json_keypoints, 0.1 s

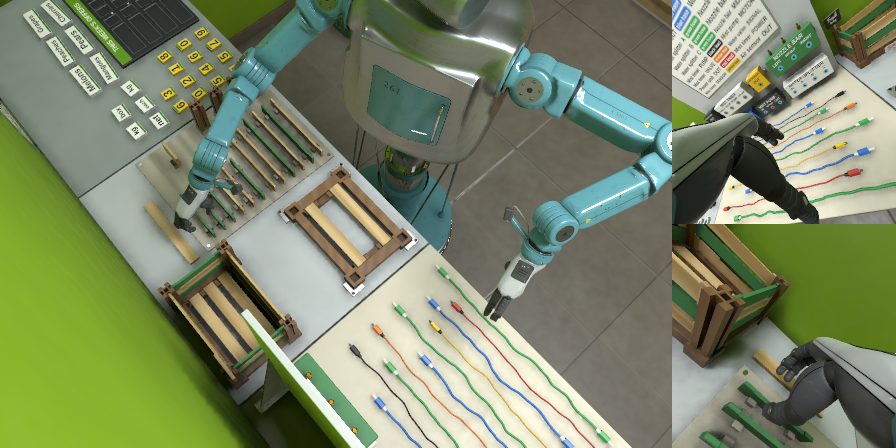R 559 -355 73, -5 1 -100, 94 -33 -5, 44, tips 15 18 125, 24 76 126, 6 76 126. L 407 389 219, 0 0 -100, -100 0 0, 96, tips 15 12 123, 21 -106 124, 4 -106 125. Base. Camera 901 242 1476, -33 -18 -92, -49 87 0
{"right": {"points": [564.9, -356.2, 192.9, 529.5, -344.1, 74.6, 589.4, -365.0, 71.5], "thumb": [15.3, 17.6, 124.6], "index": [24.3, 76.1, 125.6], "middle": [6.2, 76.2, 125.7]}, "left": {"points": [407.3, 388.9, 339.4, 349.2, 388.9, 219.4, 465.2, 389.0, 219.3], "thumb": [15.2, 12.0, 123.1], "index": [21.2, -105.7, 124.2], "middle": [4.1, -106.2, 125.3]}, "base": [0.0, 0.0, 0.000]}

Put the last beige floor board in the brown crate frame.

{"right": {"points": [591.7, -397.6, 179.0, 559.2, -386.6, 59.7, 619.6, -407.6, 58.4], "thumb": [15.2, 17.8, 124.6], "index": [24.3, 76.1, 125.5], "middle": [6.2, 76.3, 125.6]}}
